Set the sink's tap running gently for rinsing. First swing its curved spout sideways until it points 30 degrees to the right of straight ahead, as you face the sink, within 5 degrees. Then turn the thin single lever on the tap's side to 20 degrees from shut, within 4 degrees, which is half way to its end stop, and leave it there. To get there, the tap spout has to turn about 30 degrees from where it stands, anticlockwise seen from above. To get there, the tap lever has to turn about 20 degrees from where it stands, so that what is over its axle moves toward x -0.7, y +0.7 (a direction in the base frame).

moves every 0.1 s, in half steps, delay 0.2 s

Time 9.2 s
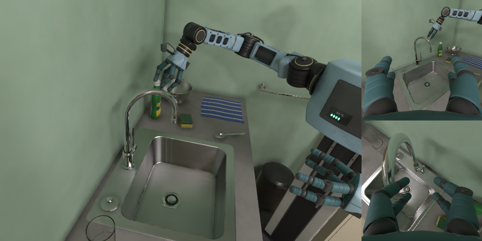C535 R489600446453582468451505587045t518469631i519531631m481531631r481469631e581569500 L581591335425507566566509574112t519566631i519434631m481434631r481566631e684631310

R438622496500474512500
R445622478500476512500
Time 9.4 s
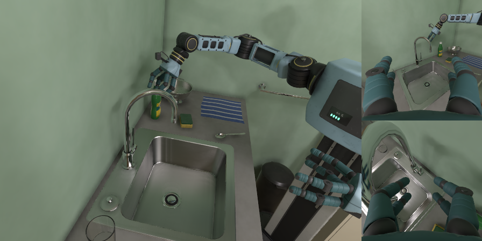C535 R484610448453580464444504583045t518469631i519531631m481531631r481469631e580570500 L581591335425507566566509574112t519566631i519434631m481434631r481566631e684631310

R449620464500480510500
R459606453500486508500
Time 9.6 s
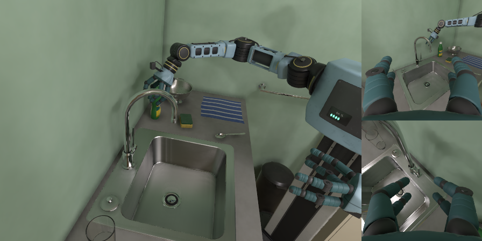C535 R478620448453579460438503578045t518469631i519531631m481531631r481469631e577573497 L581591335425507566566509574112t519566631i519434631m481434631r481566631e685631310

R472590447500490506500e458538449
R484566449
